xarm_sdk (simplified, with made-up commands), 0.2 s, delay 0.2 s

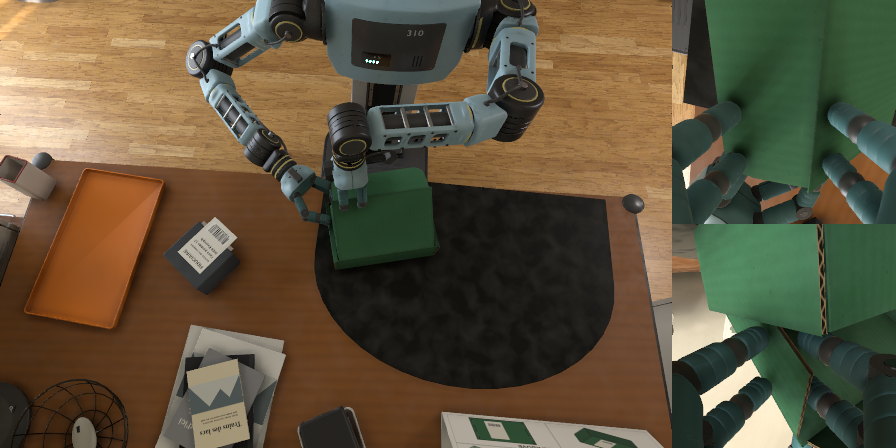R 478 -119 104, 63 77 -13, -76 64 10, 16, tips 19 -16 131, 19 16 131, -19 17 131, -19 -16 131. L 446 -80 165, 4 1 -100, 97 24 4, 52, tips 19 34 131, 19 -34 132, -19 -33 131, -19 34 131. Base. Camera 817 -61 980, -34 -5 -94, -9 100 -2
right.set_servo_cartesian([477.5, -118.6, 104.5, 144.4, 80.5, -165.1])
right.set_gripper_position(123)
right.move_thumb(18.7, -16.2, 131.0)
right.move_index(18.6, 16.1, 131.3)
right.move_middle(-18.6, 17.5, 131.4)
right.move_ring(-18.6, -15.8, 131.1)
left.set_servo_cartesian([445.7, -79.9, 165.2, 177.9, -0.2, 104.0])
left.set_gripper_position(392)
left.move_thumb(18.8, 33.9, 131.2)
left.move_index(18.6, -33.8, 131.6)
left.move_middle(-18.6, -33.0, 131.2)
left.move_ring(-18.6, 34.2, 131.3)
base.move(0.0, 0.0, 0.0)

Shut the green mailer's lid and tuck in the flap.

right.set_servo_cartesian([463.3, -158.3, 116.7, 137.7, 67.0, -158.4])
right.set_gripper_position(124)
right.move_thumb(18.7, -15.9, 130.9)
right.move_index(18.6, 16.3, 131.4)
right.move_middle(-18.6, 15.7, 131.4)
right.move_ring(-18.6, -16.1, 131.2)
left.set_servo_cartesian([445.4, -79.5, 165.0, 177.8, -0.3, 104.0])
left.set_gripper_position(396)
left.move_thumb(17.8, 34.0, 131.2)
left.move_index(18.6, -34.5, 131.1)
left.move_middle(-18.6, -31.0, 131.1)
